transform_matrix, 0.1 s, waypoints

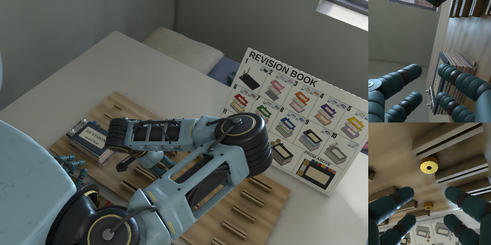R 418 -137 76, 46 -30 -83, 54 84 0, 33, tips 19 -25 131, 19 25 131, -19 25 131, -19 -25 131. L 266 44 105, 99 -7 -10, -11 -17 -98, 17, tips 19 17 131, 19 -16 131, -19 -16 131, -19 16 131. Base. Camera -67 -373 897, 60 24 -77, 47 -88 9
right matrix: -0.699 0.544 0.464 0.418 0.455 0.839 -0.298 -0.137 -0.551 0.003 -0.834 0.076; gripper: 0.033; thumb: 0.019 -0.025 0.131; index: 0.019 0.025 0.131; middle: -0.019 0.025 0.131; ring: -0.019 -0.025 0.131
left matrix: -0.047 -0.107 0.993 0.266 -0.983 -0.172 -0.065 0.044 0.178 -0.979 -0.097 0.105; gripper: 0.017; thumb: 0.019 0.017 0.131; index: 0.019 -0.016 0.131; middle: -0.019 -0.016 0.131; ring: -0.019 0.016 0.131
base: 0.000 0.000 0.000

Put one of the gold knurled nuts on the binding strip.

right matrix: -0.707 0.538 0.459 0.418 0.451 0.843 -0.293 -0.136 -0.545 0.000 -0.838 0.049; thumb: 0.019 -0.024 0.131; middle: -0.019 0.024 0.132
left matrix: -0.048 -0.100 0.994 0.266 -0.985 -0.162 -0.064 0.044 0.168 -0.982 -0.090 0.105; thumb: 0.019 0.017 0.130; ring: -0.019 0.017 0.130
